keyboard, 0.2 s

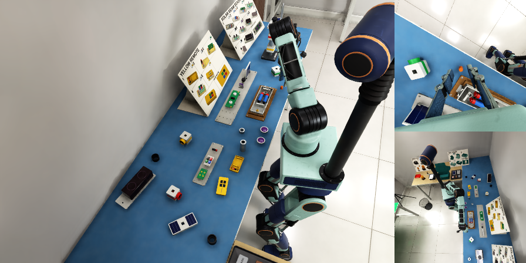R 406 1172 1312, 0 100 0, 34 0 -94, 42. Base. Camera 2036, -6 77 63, 100 8 0

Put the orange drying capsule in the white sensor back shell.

> a9 f15 s3 x12
